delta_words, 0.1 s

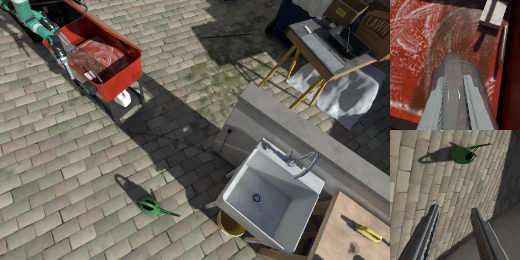R -693 1242 944, 31 74 -59, 53 -65 -54, 44. L -934 1448 1470, 54 82 -20, -34 0 -94, 22. Base. Camera 1730, 12 90 43, 99 -13 0

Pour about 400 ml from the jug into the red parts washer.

R right 0 L left 7 down 14 near 25 tipaway 6 cw 14 tipleft 9 close 21 B500500500
